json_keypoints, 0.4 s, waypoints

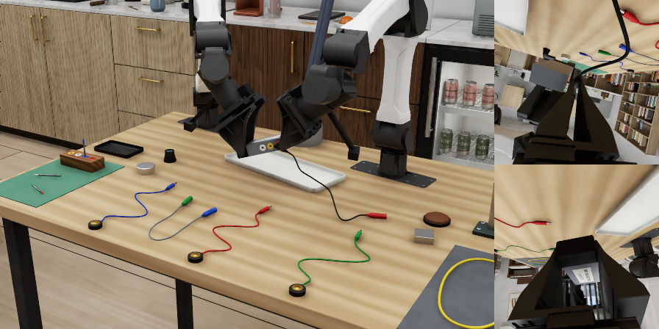R 359 88 102, -16 61 -78, -94 -34 -7, 48. L 357 200 133, 18 -80 -58, 96 27 -8, 8. Camera 1395 962 597, -71 -60 -37, -64 77 -1
{"right": {"points": [378.6, 15.5, 195.7, 391.2, 99.5, 104.5, 327.7, 76.7, 99.8]}, "left": {"points": [335.7, 295.2, 201.9, 370.1, 203.3, 131.5, 343.7, 195.8, 133.8]}}

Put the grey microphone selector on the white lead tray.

{"right": {"points": [379.2, 14.9, 195.8, 387.9, 97.3, 104.3, 333.4, 78.7, 100.6]}, "left": {"points": [335.3, 294.4, 201.2, 365.2, 200.8, 131.7, 346.0, 195.6, 133.2]}}
